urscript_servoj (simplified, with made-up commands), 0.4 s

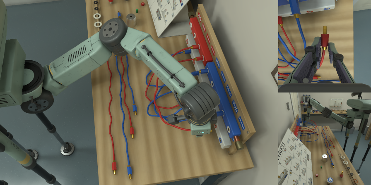R joints -17 117 82 80 -102 -101 -57, 755 -232 169, 21 8 -97, -13 -99 -11, 15. Torso joints 585. Base. Camera 516 -519 935, 8 51 -86, 99 -16 0
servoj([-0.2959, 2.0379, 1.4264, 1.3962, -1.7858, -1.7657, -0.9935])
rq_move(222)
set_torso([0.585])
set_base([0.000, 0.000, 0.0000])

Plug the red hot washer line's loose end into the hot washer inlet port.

servoj([-0.1278, 1.9975, 1.7024, 1.2740, -1.6245, -1.8587, -1.0111])
rq_move(255)
set_base([0.000, 0.000, -0.0001])
